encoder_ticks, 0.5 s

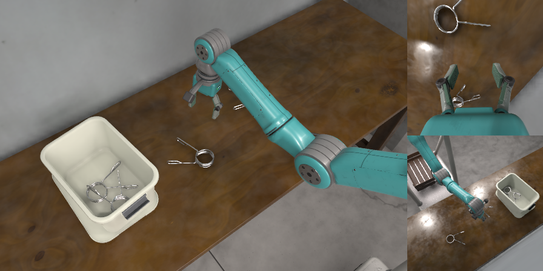R joints -8 44 71 7 -113 -101, 1011 129 109, 1 11 -99, 93 38 5, 72. Camera 431 550 961, 47 -34 -81, -59 -81 0
1954,2547,2850,2126,764,896,72

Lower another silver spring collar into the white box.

2051,2524,2841,2086,784,955,72
